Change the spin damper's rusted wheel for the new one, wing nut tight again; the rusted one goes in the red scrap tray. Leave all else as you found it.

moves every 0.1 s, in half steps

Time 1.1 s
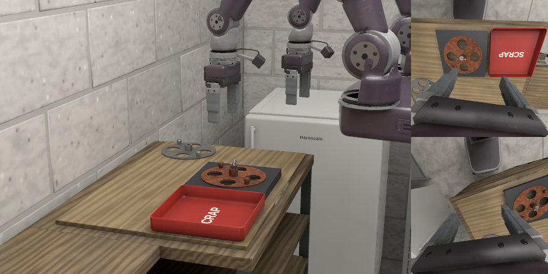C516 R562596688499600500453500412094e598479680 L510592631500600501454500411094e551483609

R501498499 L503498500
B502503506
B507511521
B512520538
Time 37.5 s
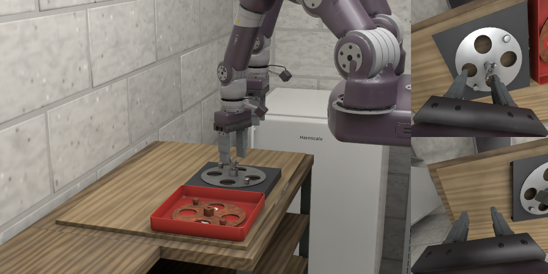C516 R535614699500600500468500405050e563494687 L517627656500600500428500430052e539510627

L524500529
L543500512
L553498484
L551498458
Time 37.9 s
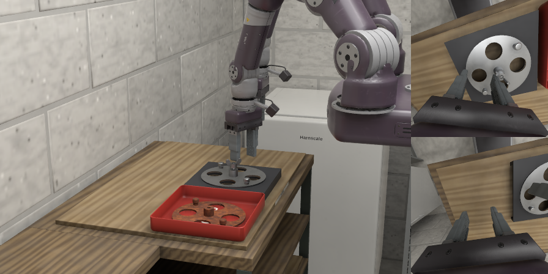C516 R535615699500600500468500405050e563494687 L525627657500600500428500431052e544509630

L530498445
L503498448
L477500464
L460500483
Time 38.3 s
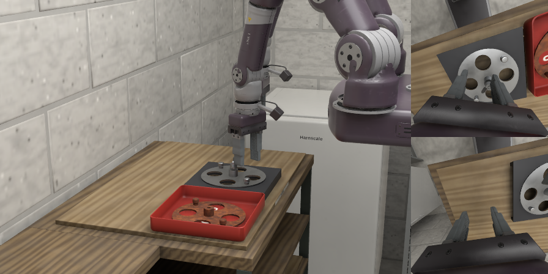C516 R535614699500600500468500405050e563494687 L525627648500600500428500431052e543506626

L449500512
L450500538
L470498550
L498498548
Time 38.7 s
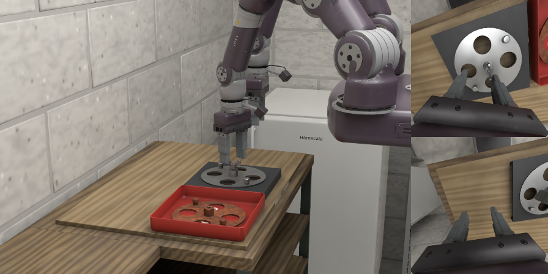C516 R534615699500600500468500405050e563494687 L517627656501600500428500430052e539510627

L526498534
L545498513
L553498481
L550498457
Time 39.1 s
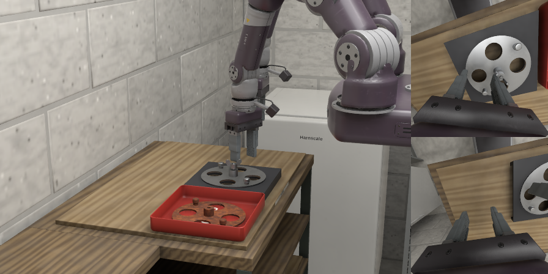C516 R535615699500600500468500405050e563494687 L525627657500600500428500431052e544509630

L532498446
L505498449
L477500464
L458500484
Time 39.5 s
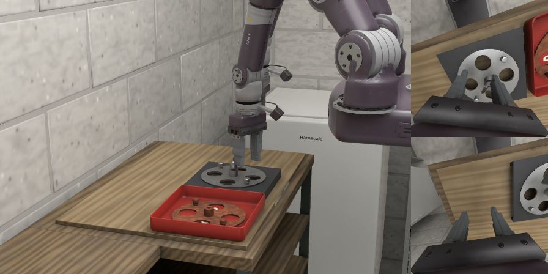C516 R535614699500600500468500405050e563494687 L525627648500600500428500431052e543507626

L449500512
L450500538
L470498550
L500500547
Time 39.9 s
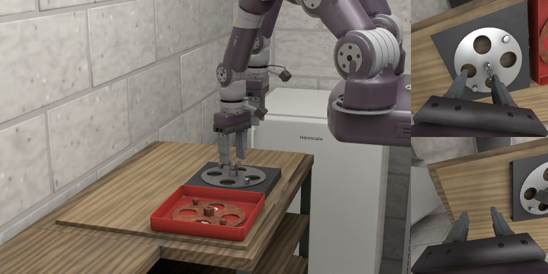C516 R534615699500600500468500405050e563494687 L517628656501600500428500430052e539511627

L527498532500500503500
L545498513
L553498484
L551498458
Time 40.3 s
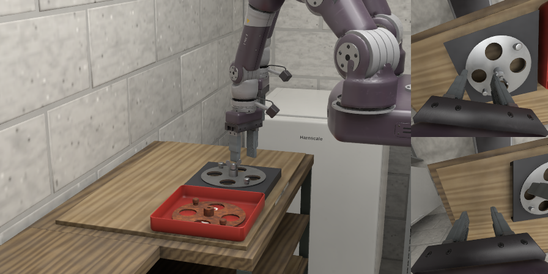C516 R535615699500600500468500405050e563494687 L525628657499600500428499431052e544510630

L530498445
L503498448
L477500464
L460500483
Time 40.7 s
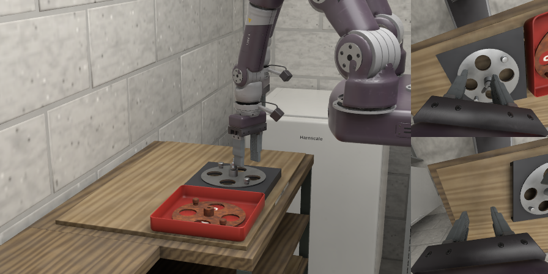C516 R535614699500600500468500405050e563494687 L525628648500600500428500431052e543507626

L449500512
L450500538
L470498550
L500498547
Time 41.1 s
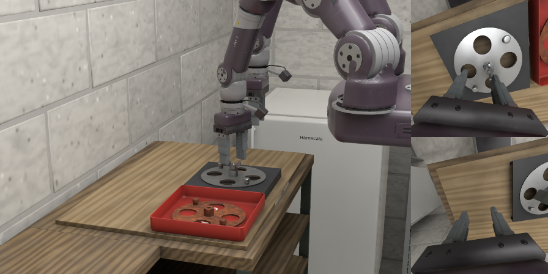C516 R534615699500600500468500405050e563494687 L517628656500600499428500430052e539511627

L526498534
L545498513
L553498481
L550498457
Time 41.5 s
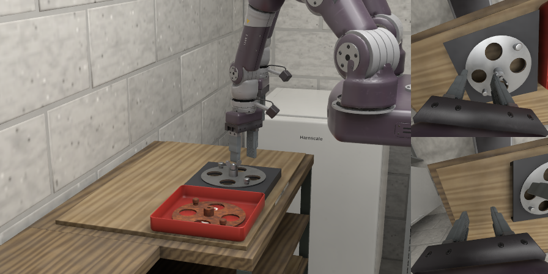C516 R535615699500600500468500405050e563494687 L525628657499600500428499431052e544510630

L532498446
L505498449
L477500464
L460500480
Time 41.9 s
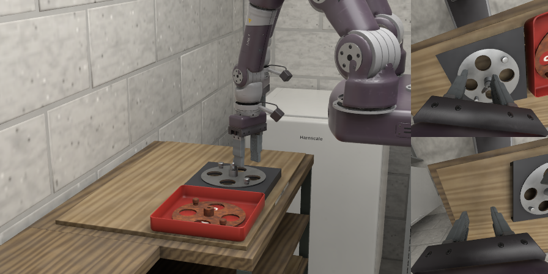C516 R535614699500600500468500405050e563494687 L525628648500600500428500431052e543507626

L459500500
L467502514
L473508506
L478514491
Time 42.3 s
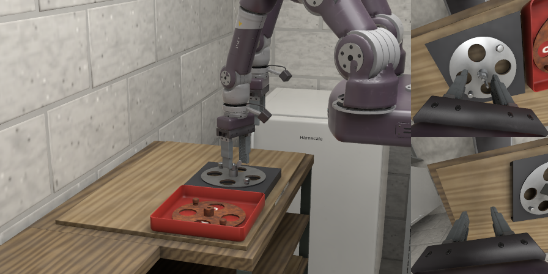C516 R535614699500600500468500405050e563494687 L518629649500600499428500430052e539510626

L489510488
L497502494
hold
L501498499500500500460
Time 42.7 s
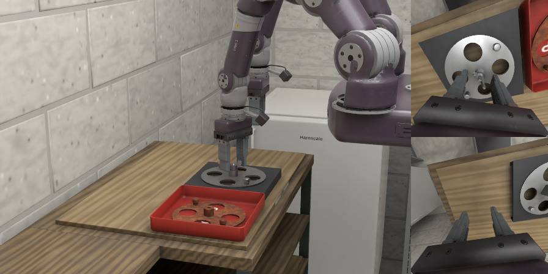C516 R535614699500600500468500405050e563494687 L517630648500600500428500430052e538511625

L501500499500500500460
L501500499500500500460
hold
hold
hold
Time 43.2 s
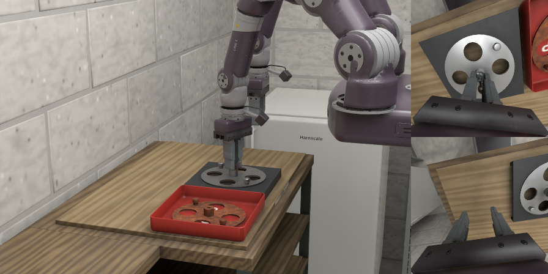C516 R535614699500600500468500405050e563494687 L516630648500600500428500430016e538511625

L503500497500508500500
L503500497500546500500
L503500497501586499500
L503500497501598499500
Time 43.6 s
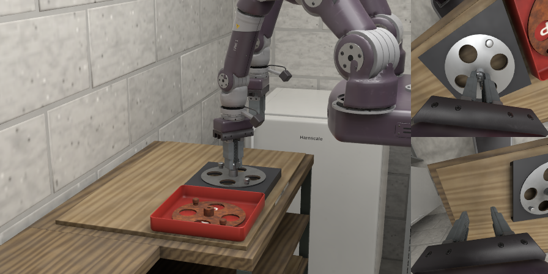C516 R535614699500600500468500405050e563494687 L517630648500600500409500458016e538511625

L502500496500594500500
L502500496500580500500
L502500496500562500500
L500500497499540501500
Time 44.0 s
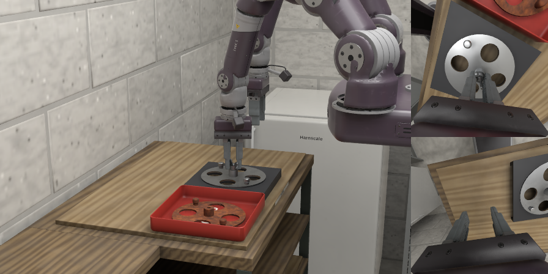C516 R535614699500600500468500405050e563494687 L517630648500600500401500510020e538511625

hold
hold
hold
L501500499500514500532
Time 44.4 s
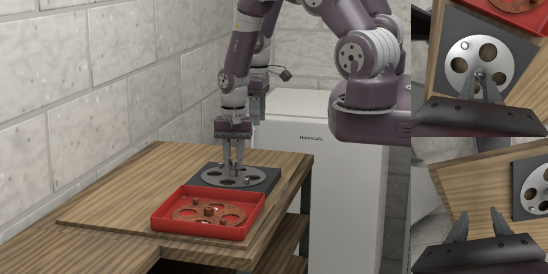C516 R535614699500600500468500405050e563494687 L517630648500600500401500514022e538511625

hold
hold
hold
L501494499
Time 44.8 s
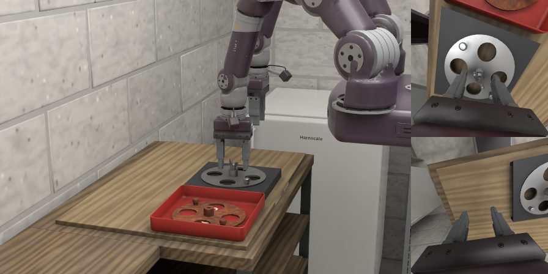C516 R535614699500600500468500405050e563494687 L517631648500600500402500520054e538511625

L501476499
L503454497
L506430492
L513416485500500500507
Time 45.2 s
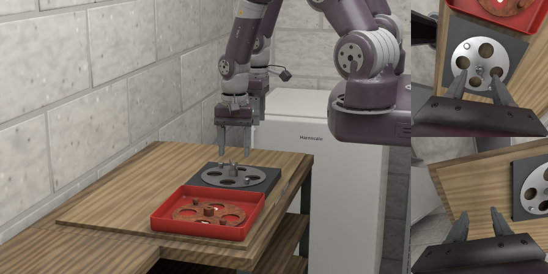C516 R535614699500600500468500405050e563494687 L517619647500600500402500520054e540504622

L527420470
L543432455499500499508
L552446444
L553456443500498500503
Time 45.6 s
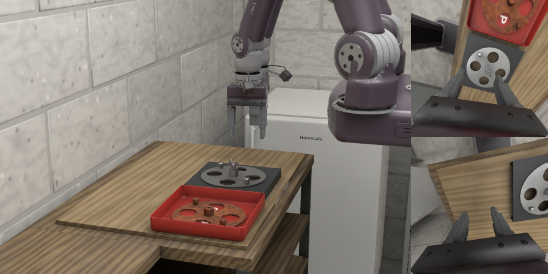C516 R535614699500600500468500405050e563494687 L526606638500600500402499520070e549490613

L546466452
L534476463499500499500
L519488480
hold
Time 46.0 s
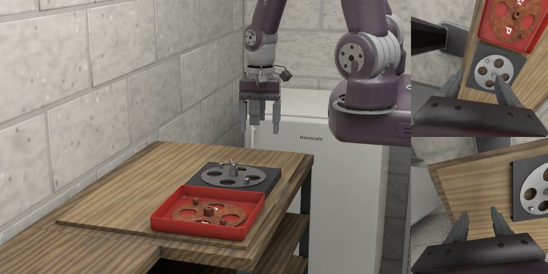C516 R535614699500600500468500405050e563494687 L532602632500600500402500520070e555484606

hold
hold
hold
hold
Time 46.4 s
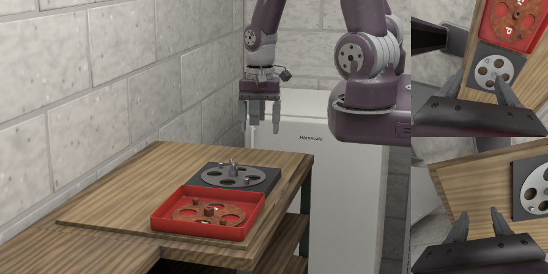C516 R535614699500600500468500405050e563494687 L532602632500600500402500520070e555484606

L501498499
hold
hold
hold
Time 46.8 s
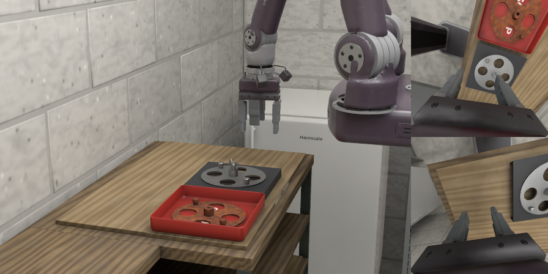C516 R535614699500600500468500405050e563494687 L532602632500600500402500520070e555484606

hold
hold
hold
hold
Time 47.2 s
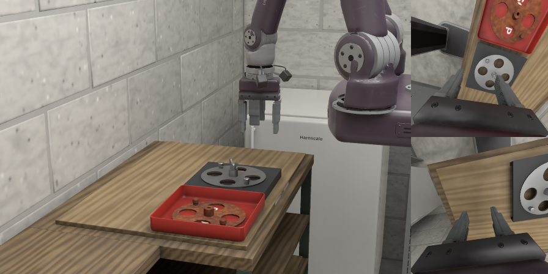C516 R535614699500600500468500405050e563494687 L532602632500600500402500520070e555484606

done
